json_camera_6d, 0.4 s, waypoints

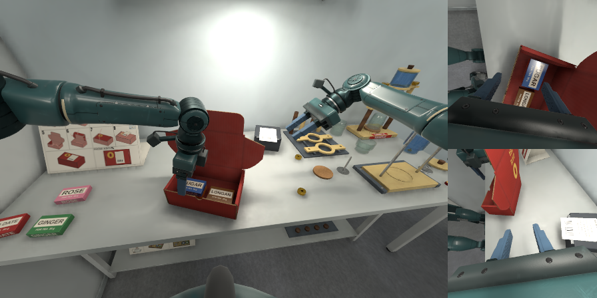R 231 -58 546, -74 57 36, -7 -60 80, 44. L -107 86 478, -19 76 63, 14 -61 78, 84. Base. Camera 473, 0 -80 -60
{"right": {"position": [0.231, -0.058, 0.546], "rotation": [-0.666, -0.567, -0.485, -0.073, -0.598, 0.798], "gripper": 0.044}, "left": {"position": [-0.107, 0.086, 0.478], "rotation": [-0.971, -0.240, -0.011, 0.142, -0.610, 0.780], "gripper": 0.084}, "base": [0.000, 0.000, 0.000]}

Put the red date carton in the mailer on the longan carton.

{"right": {"position": [0.232, -0.058, 0.546], "rotation": [-0.666, -0.567, -0.485, -0.073, -0.598, 0.798], "gripper": 0.044}, "left": {"position": [-0.264, 0.110, 0.463], "rotation": [-0.979, -0.166, -0.121, 0.006, -0.613, 0.790], "gripper": 0.084}, "base": [0.000, 0.000, 0.000]}
